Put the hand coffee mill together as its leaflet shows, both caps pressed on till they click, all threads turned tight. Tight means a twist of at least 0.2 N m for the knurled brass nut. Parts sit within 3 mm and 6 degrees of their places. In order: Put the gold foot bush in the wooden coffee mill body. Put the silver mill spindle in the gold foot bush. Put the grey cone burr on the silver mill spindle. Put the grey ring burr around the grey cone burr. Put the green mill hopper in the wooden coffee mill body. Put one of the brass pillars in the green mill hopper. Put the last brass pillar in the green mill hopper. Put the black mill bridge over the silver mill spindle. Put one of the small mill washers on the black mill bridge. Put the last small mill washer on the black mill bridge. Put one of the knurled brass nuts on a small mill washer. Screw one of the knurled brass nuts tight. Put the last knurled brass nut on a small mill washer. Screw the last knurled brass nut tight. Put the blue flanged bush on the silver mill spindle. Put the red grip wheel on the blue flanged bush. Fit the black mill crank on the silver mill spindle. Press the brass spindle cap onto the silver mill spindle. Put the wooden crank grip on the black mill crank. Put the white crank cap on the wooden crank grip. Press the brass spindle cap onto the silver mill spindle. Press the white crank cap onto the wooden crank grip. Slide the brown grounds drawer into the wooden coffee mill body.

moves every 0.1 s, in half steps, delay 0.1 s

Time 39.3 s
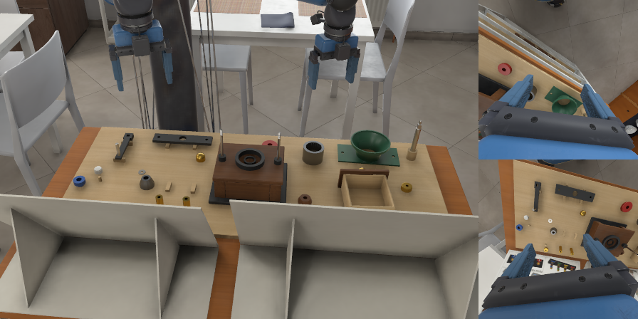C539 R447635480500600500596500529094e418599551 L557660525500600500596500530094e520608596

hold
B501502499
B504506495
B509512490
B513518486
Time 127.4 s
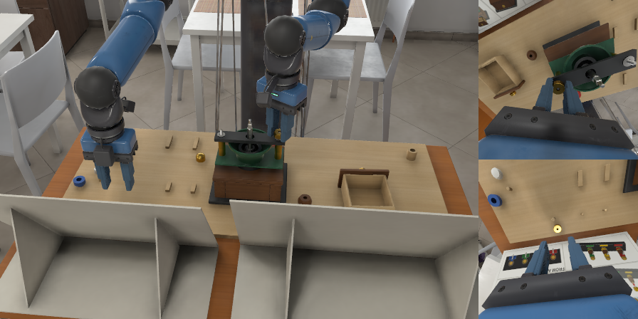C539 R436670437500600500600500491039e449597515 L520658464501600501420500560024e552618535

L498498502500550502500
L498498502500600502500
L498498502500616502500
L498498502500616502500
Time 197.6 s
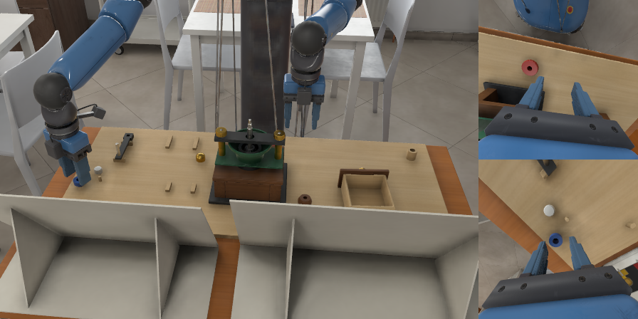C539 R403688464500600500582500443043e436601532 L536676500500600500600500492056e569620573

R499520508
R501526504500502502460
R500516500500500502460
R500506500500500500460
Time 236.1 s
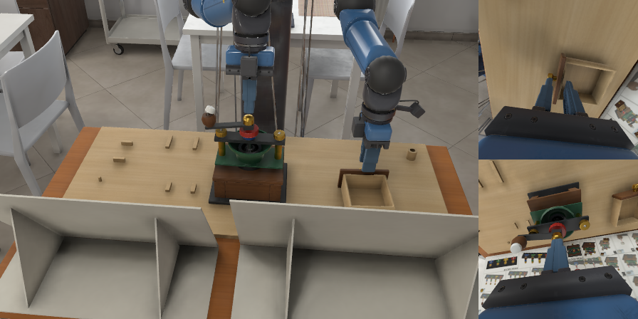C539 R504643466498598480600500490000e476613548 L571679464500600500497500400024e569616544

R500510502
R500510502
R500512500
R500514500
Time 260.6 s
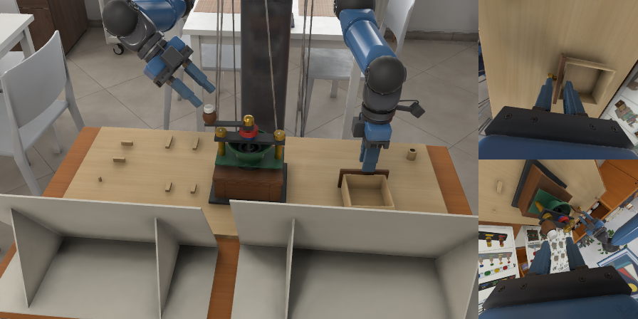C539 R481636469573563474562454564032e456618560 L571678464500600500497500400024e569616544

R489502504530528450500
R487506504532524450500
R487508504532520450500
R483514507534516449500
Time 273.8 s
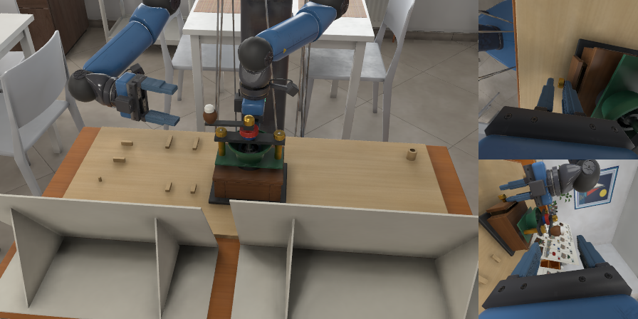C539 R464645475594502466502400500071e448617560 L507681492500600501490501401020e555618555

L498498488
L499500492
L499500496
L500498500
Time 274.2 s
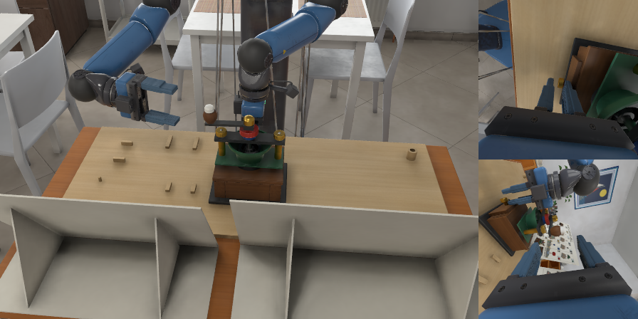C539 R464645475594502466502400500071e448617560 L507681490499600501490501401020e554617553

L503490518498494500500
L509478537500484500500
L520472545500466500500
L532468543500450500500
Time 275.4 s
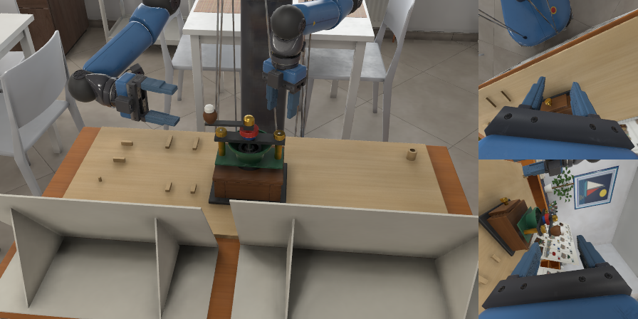C539 R464645475594502466502400500071e448617560 L527668506500600500584500446050e569620573

L539488515500440500500
L537488516500444500500
L531490513500456498500
L520494509500472498500
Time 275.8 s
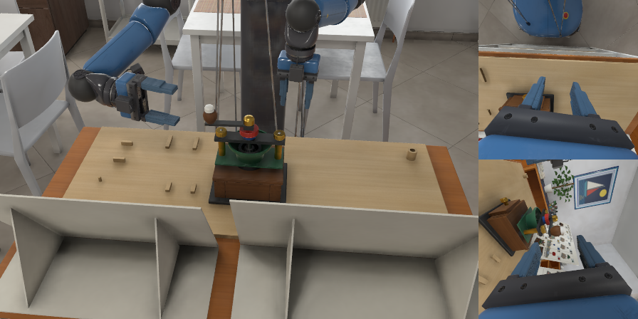C539 R464645475594502466502400500071e448617560 L534666509500600500598500481050e572620578

L509498505500486500500
hold
L500500500
hold
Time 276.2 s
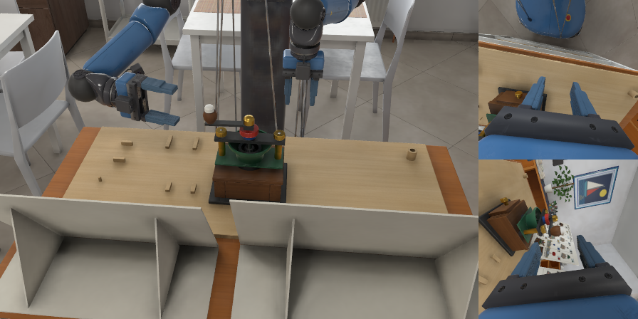C539 R464645475594502466502400500071e448617560 L536665510500600500600500490050e573620580

hold
hold
hold
hold
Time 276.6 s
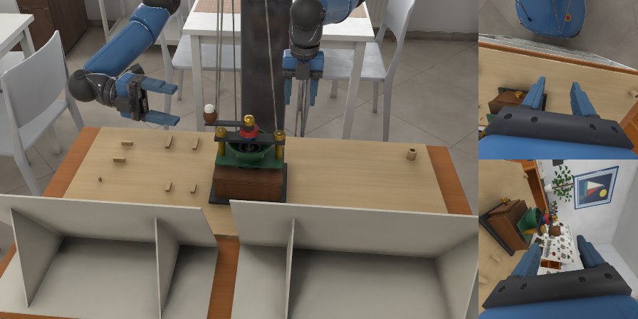C539 R464645475594502466502400500071e448617560 L536665510500600500600500490050e573620580

hold
hold
hold
hold
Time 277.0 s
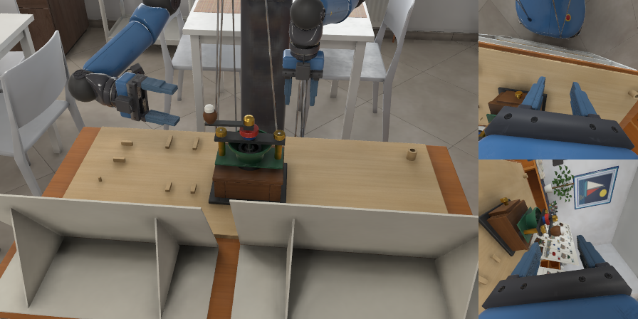C539 R464645475594502466502400500071e448617560 L536665510500600500600500490050e573620580

done
